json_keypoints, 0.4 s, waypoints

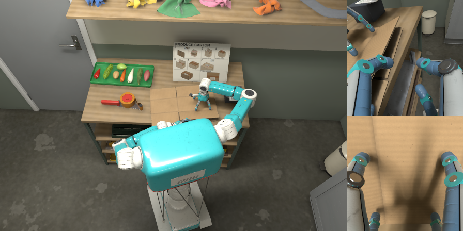R 440 -316 42, 1 0 -100, 54 -84 0, 126, tips 0 -71 123, 72 0 123, 0 73 124, -72 0 124. L 278 -165 52, 3 -90 -43, -82 -27 51, 101, tips 0 32 123, 32 0 123, 0 -83 115, -32 0 123. Base. Camera -575 224 1642, 51 -16 -84, -30 -95 0
{"right": {"points": [438.7, -316.4, 161.9, 400.7, -254.4, 41.7, 479.7, -377.3, 42.1], "thumb": [0.0, -71.2, 123.2], "index": [72.3, 0.0, 123.5], "middle": [0.0, 73.1, 123.7], "ring": [-71.7, 0.0, 123.8]}, "left": {"points": [274.4, -57.0, 103.5, 229.0, -181.5, 82.1, 327.7, -148.6, 21.1], "thumb": [0.0, 31.5, 123.1], "index": [31.8, 0.0, 123.1], "middle": [0.0, -82.5, 114.8], "ring": [-31.8, 0.0, 123.1]}, "base": [0.0, 0.0, 0.000]}

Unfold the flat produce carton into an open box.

{"right": {"points": [376.0, -401.8, 161.9, 338.3, -340.7, 41.1, 415.5, -464.7, 42.6], "thumb": [0.0, -72.6, 123.4], "index": [72.8, 0.0, 123.5], "middle": [0.0, 72.2, 123.6], "ring": [-72.5, 0.0, 123.6]}, "left": {"points": [275.0, -57.3, 100.7, 228.3, -182.1, 80.6, 327.5, -148.9, 17.0], "thumb": [0.0, 31.9, 123.1], "index": [31.6, 0.0, 123.0], "middle": [0.0, -85.5, 113.5], "ring": [-31.6, 0.0, 123.0]}, "base": [0.3, 0.0, 0.000]}
